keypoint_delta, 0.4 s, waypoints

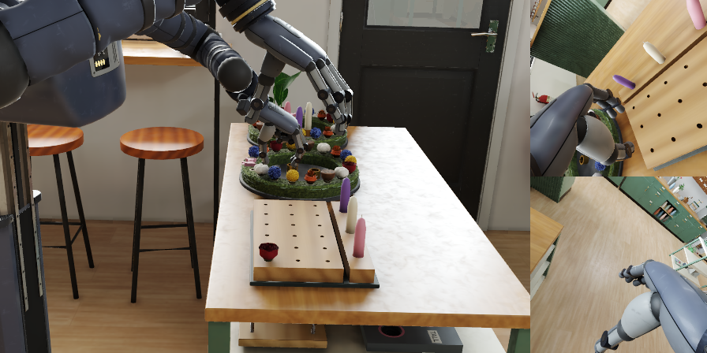R 48 230 847, 0 100 0, 98 0 -18, 96, tips 15 -12 123, 21 106 124, 4 106 125, -13 107 122, -28 104 102. L 49 477 1412, -1 98 21, -100 0 -5, 47, tips 15 -16 125, 24 -78 126, 6 -78 125, -10 -40 66, -22 -39 59. Base. Camera 640, 1 34 94, 100 -3 0

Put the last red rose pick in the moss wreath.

R500500500t500500500 L481497344515500519519499475i500500500m500500500r500500500l500500500 B500500500
